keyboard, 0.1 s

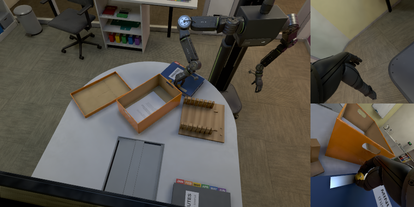R 194 1099 931, 0 100 0, -98 0 -17, 15, tips 12 25 104, 20 53 105, 6 53 104, -9 36 47, -18 35 43. L 970 1412 1174, 0 100 0, -9 0 100, 81, tips 13 10 103, 18 -89 104, 3 -90 105, -11 -90 102, -24 -88 86. Base. Camera 1914, 1 82 57, 100 -1 0

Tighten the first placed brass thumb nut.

R> x14 thumb -4 -22 12 index 2 10 5 middle 1 7 4
